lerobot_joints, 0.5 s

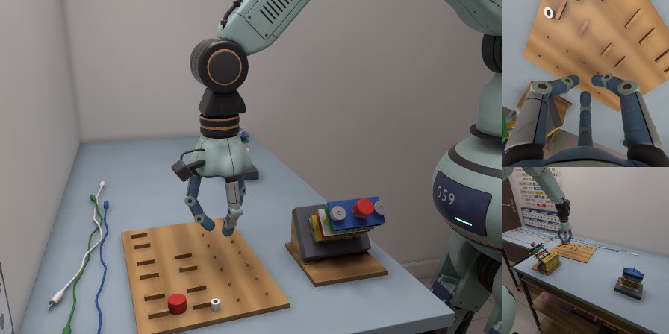R joints -2 48 85 0 43 81, 572 17 93, -1 0 -100, 18 -98 0, 23, tips 0 -19 147, 17 10 146, -17 10 147. Torso joints 320. Base. Camera 708 654 405, -26 -91 -32, -96 28 0
{"j1.pos": -1.7, "j2.pos": 47.6, "j3.pos": 85.3, "j4.pos": -0.2, "j5.pos": 43.5, "j6.pos": 81.2, "grip.pos": 16, "thumb_x.pos": 0.0, "thumb_y.pos": -19.4, "thumb_z.pos": 146.8, "index_x.pos": 17.1, "index_y.pos": 9.9, "index_z.pos": 146.4, "middle_x.pos": -17.2, "middle_y.pos": 10.0, "middle_z.pos": 146.7, "t1.pos": 320.3, "forward.pos": 0.0, "left.pos": 0.0, "turn_left.pos": 0.0}

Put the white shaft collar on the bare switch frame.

{"j1.pos": -11.3, "j2.pos": 56.1, "j3.pos": 73.1, "j4.pos": -0.6, "j5.pos": 46.7, "j6.pos": 72.1, "grip.pos": 17, "thumb_x.pos": 0.0, "thumb_y.pos": -19.5, "thumb_z.pos": 146.8, "index_x.pos": 17.2, "index_y.pos": 9.9, "index_z.pos": 146.3, "middle_x.pos": -17.1, "middle_y.pos": 10.1, "middle_z.pos": 147.2, "t1.pos": 320.3, "forward.pos": 0.1, "left.pos": 0.0, "turn_left.pos": 0.0}
